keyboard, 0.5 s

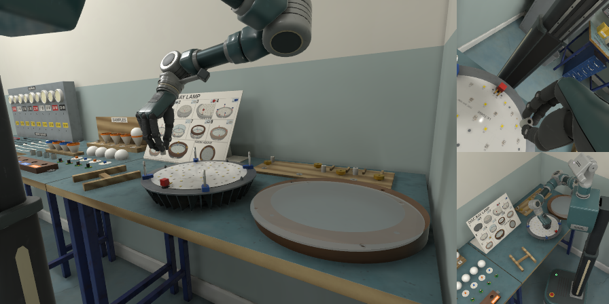R -175 116 666, 1 100 1, -51 1 -86, 5, tips 15 34 124, 24 54 125, 6 52 125, -10 41 57, -22 41 52. Base. Camera 249, -1 21 98, 100 5 0

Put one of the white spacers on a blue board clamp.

> a37 f4 s18 q11 x5 ring -1 1 -1
